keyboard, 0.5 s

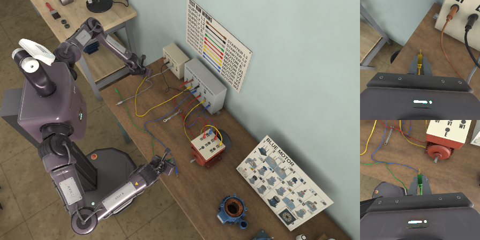R -59 1315 490, 29 83 49, 86 0 -51, 11. L -216 1494 1225, 30 75 58, 89 0 -46, 11. Base. Camera 1520, 0 87 49, 100 0 0

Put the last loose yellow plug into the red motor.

R> x11 L> d22 r74 s24 i5 e14 j10 x11
